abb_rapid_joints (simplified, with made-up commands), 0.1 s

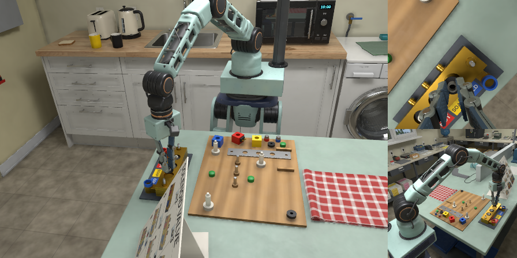R joints 18 52 3 70 -3 58 -74, 624 -175 91, 0 0 -100, 86 -52 0, 15. Torso joints 418. Base. Camera 1386 148 709, -82 -25 -51, -26 96 -5
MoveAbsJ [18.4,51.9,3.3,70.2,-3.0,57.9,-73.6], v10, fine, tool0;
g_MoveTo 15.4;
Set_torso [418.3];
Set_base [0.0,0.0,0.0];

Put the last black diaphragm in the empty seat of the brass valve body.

MoveAbsJ [18.4,52.1,3.3,70.6,-3.1,57.0,-73.8], v50, fine, tool0;
g_MoveTo 0.0;
Set_base [-0.1,-0.1,0.0];
